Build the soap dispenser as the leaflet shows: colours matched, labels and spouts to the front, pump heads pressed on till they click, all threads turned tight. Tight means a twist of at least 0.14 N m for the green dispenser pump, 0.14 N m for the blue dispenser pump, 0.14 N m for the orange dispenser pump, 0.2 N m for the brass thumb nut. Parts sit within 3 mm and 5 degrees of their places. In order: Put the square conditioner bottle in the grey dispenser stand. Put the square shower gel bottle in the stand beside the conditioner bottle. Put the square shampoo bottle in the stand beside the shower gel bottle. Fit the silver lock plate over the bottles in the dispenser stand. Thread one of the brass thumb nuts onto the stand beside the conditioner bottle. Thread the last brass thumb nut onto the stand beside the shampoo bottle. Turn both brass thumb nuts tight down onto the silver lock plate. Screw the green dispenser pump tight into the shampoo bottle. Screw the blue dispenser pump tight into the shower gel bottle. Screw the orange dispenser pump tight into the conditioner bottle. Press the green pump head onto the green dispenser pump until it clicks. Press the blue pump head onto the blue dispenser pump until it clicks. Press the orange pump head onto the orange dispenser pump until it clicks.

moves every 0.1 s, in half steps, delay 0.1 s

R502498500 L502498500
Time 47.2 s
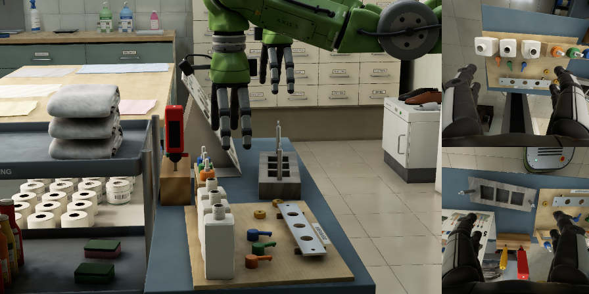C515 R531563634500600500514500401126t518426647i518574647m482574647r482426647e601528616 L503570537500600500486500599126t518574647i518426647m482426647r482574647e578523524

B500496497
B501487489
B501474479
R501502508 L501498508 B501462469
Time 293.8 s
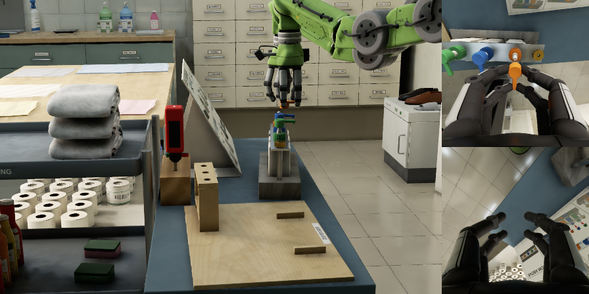C515 R544588724500600500430500428030t519477646i518523647m482523647r482477647e600550677 L543580664502600500506500600016t518515646i518483646m482490646r482507646e586531603

hold
hold
hold
hold
hold
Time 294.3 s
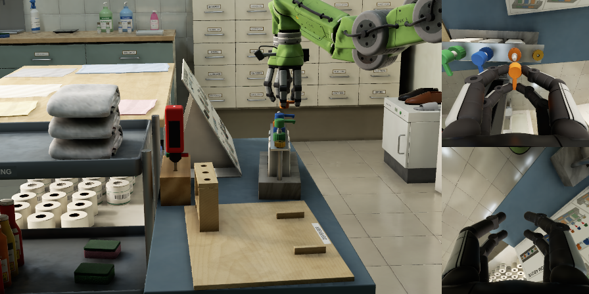C515 R544588724500600500430500428030t519477646i518523647m482523647r482477647e600550677 L543580665502600500506500600016t518515646i518483646m482490646r482507646e586531603

L503498497
hold
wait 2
L490502496
L479504496
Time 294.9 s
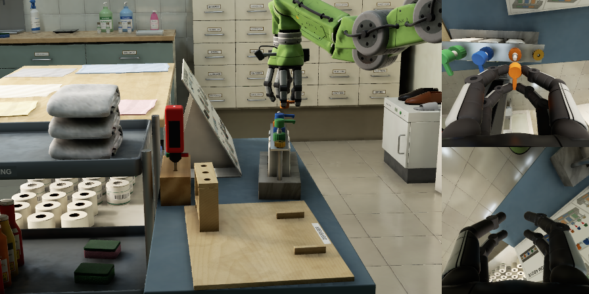C515 R544588724500600500430500428030t519477646i518523647m482523647r482477647e600550677 L543580664502600500506500600016t518515646i518483646m482490646r482507646e586531602

L481506497
L492508497
L501506497
L504500498501500502500
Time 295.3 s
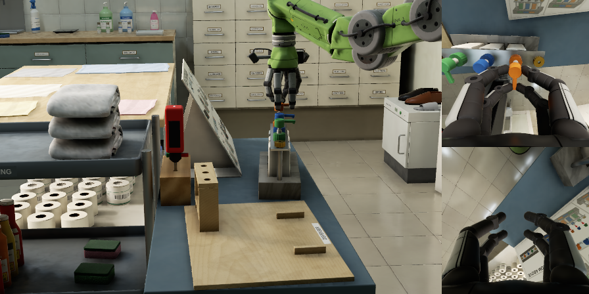C515 R543588724500600500430500428030t519477646i518523647m482523647r482477647e600550677 L539582664503600500506500600016t518515646i518483646m482490646r482507646e584531603

hold
hold
L501504497
L501508497
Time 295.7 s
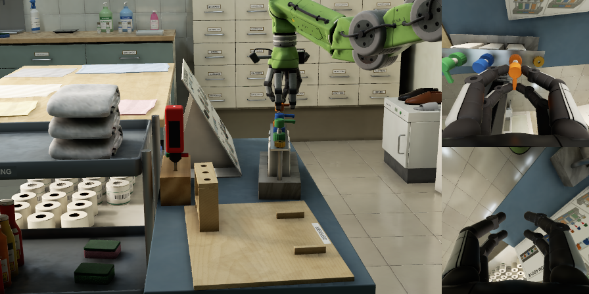C515 R544588724500600500430500428030t519477646i518523647m482523647r482477647e600550677 L540582664502600500506500600016t518515646i518483646m482490646r482507646e584531603

L503508497
L503508497
L503512497
L503514497
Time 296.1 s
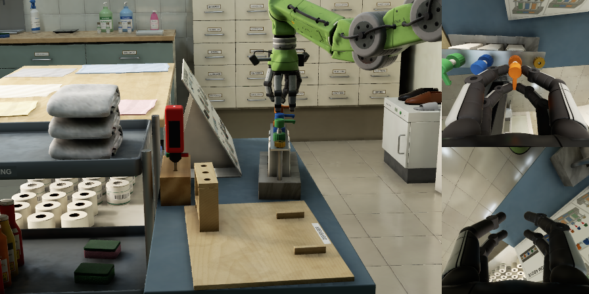C515 R544588724500600500430500428030t519477646i518523647m482523647r482477647e600550677 L539584664502600500506500600016t518515646i518483646m482490646r482507646e584532603

L503516497
L503518497
L503520497
L502522495
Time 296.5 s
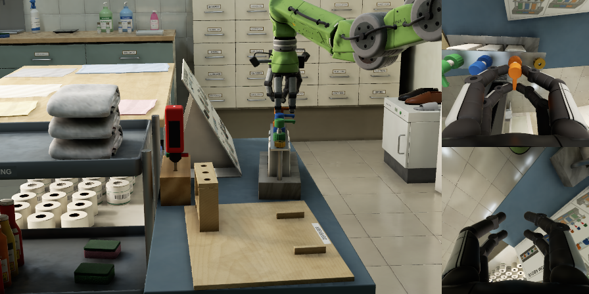C515 R544588724500600500430500428030t519477646i518523647m482523647r482477647e600550677 L539585664501600500506500600016t518515646i518483646m482490645r482507646e584533603

hold
hold
L501500497500500500500
hold
hold
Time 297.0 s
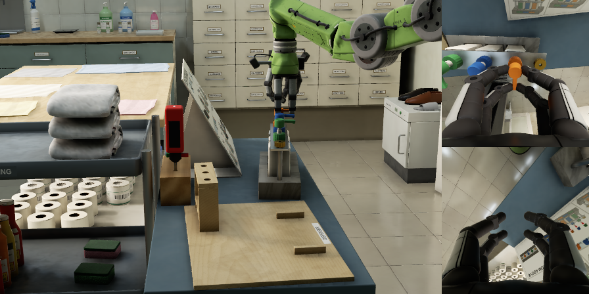C515 R544588724500600500430500428030t519477646i518523647m482523647r482477647e600550677 L539585664501600500505500600016t518515646i518483646m482490645r482507646e584533603

hold
hold
L503498497
hold
hold
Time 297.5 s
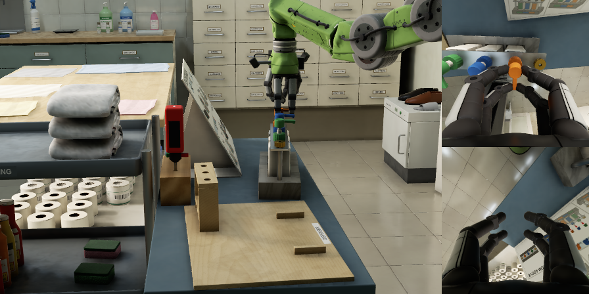C515 R544588724500600500430500428030t519477646i518523647m482523647r482477647e600550677 L539585664501600500506500600016t518515646i518483646m482490645r482507646e585533603

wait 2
Lt500487495i500519492m500518491r500481490
Lt500499500i500502500m500502500r500498500
Lt500501500i500499500m500499500r500501500
Lt500501500i500499500m500499500r500501500
Lt500502499i500499499m500499499r500501499
Lt500502499i500498499m500498499r500502499
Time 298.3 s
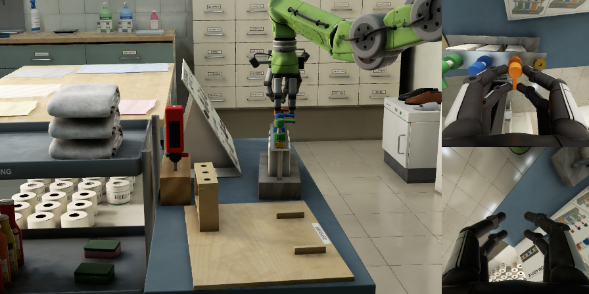C515 R544588724500600500430500428030t519477646i518523647m482523647r482477647e600550677 L539585664501600500506500600021t518518646i518481647m482487646r482510647e584533603

Lt500508500i500492500m500489500r500512500
Lt500510500i500489500m500485500r500519500
L502498499t500507501i500493501m500488501r500515501
Li500498500
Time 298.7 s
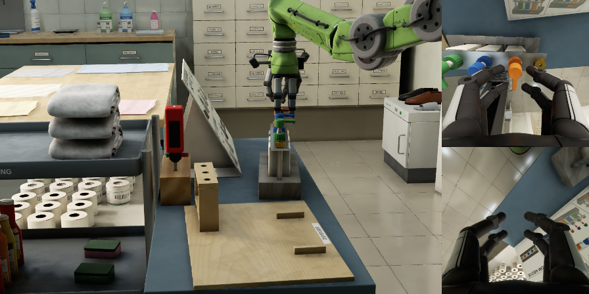C515 R544588724500600500430500428030t519477646i518523647m482523647r482477647e600550677 L539585664501600500506500600039t518527646i518472646m482476646r482523646e584533603

Lr500503500
Li500501500
L503490497
L502470495499500498500
L503452486
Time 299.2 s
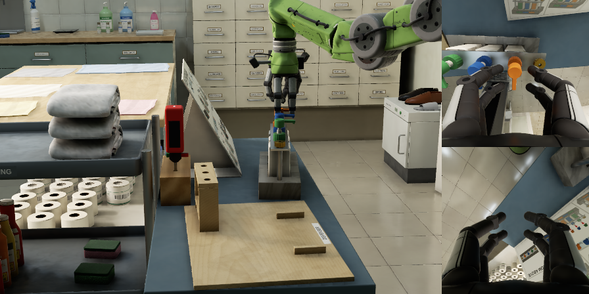C515 R544588724500600500430500428030t519477646i518523647m482523647r482477647e600550677 L539585664501600500506500600040t518528647i518472646m482473646r482528647e584533603

L497442467500496500500
L490452437498490501500
L483470403498484501500
L478488381498480501500
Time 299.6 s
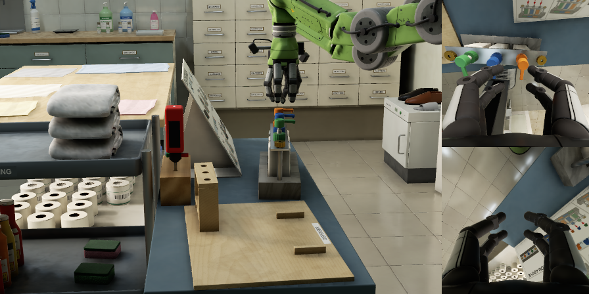C515 R544588724500600500430500428030t519477646i518523647m482523647r482477647e600550677 L538575658501600500502500600040t518528647i518472646m482473646r482528647e585530599

L476494371497478499500
Re498502501 L474494372497478499500e516496430
Re498504501 L474494372498478501500e517492434
L476496373498478501500
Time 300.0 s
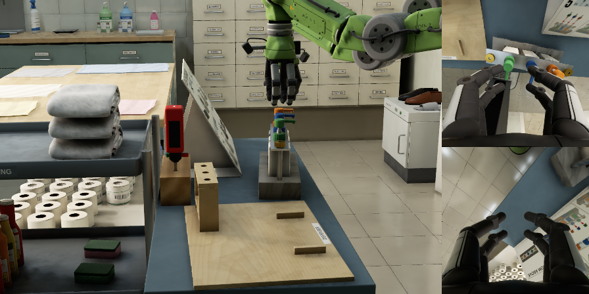C515 R544588724500600500431500428030t519477646i518523647m482523647r482477647e600550677 L533572633501600501487499599040t518528647i518472646m482473646r482528647e588532584

Re498504501 L476496371497478499500e518488445
L475494374497480499500
L476494378498480501500
L480496391496482502500
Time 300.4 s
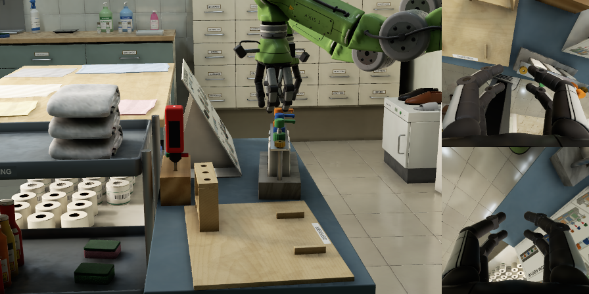C515 R544588724500600500430500428030t519477646i518523647m482523647r482477647e600550678 L527571607500600501472499596040t518528647i518472646m482473646r482528647e593530571

L484496416496486500500
L491498447497490499500
L498500475
hold
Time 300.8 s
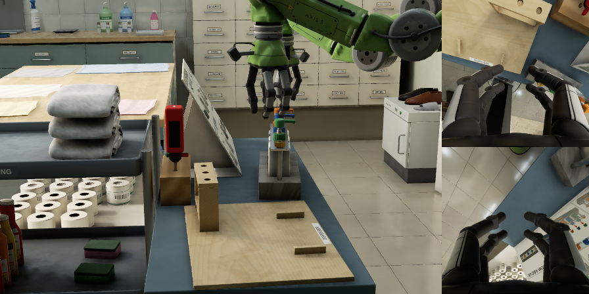C515 R544588724500600500430500428030t519477646i518523647m482523647r482477647e600550678 L524570589500600500462500592040t518528647i518472646m482473646r482528647e594529566

hold
hold
hold
hold
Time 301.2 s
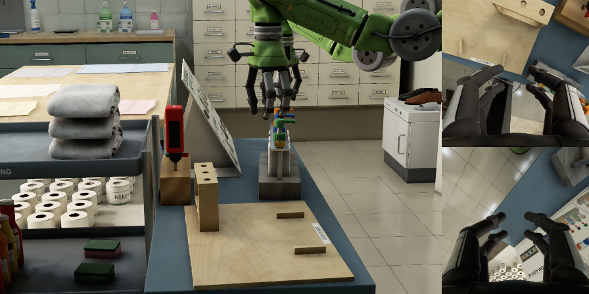C515 R544588724500600500430500428030t519477646i518523647m482523647r482477647e600550678 L524570589500600500462500592040t518528647i518472646m482473646r482528647e594529566

hold
hold
hold
hold
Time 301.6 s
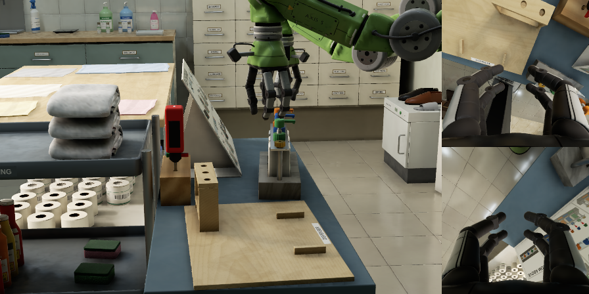C515 R544588724500600500430500428030t519477646i518523647m482523647r482477647e600550678 L523570588500600500462501592040t518528647i518472646m482473646r482528647e594529566

hold
hold
hold
hold
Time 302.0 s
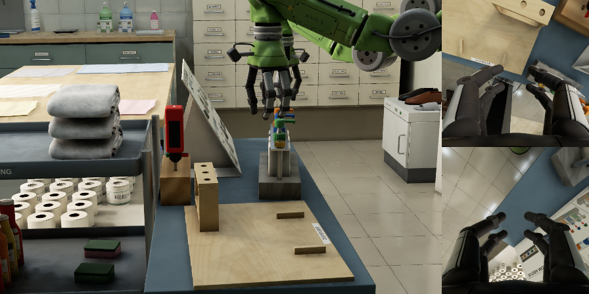C515 R544588724500600500430500428030t519477646i518523647m482523647r482477647e600550678 L523570589500600500462501592040t518528647i518472646m482473646r482528647e594529566

done
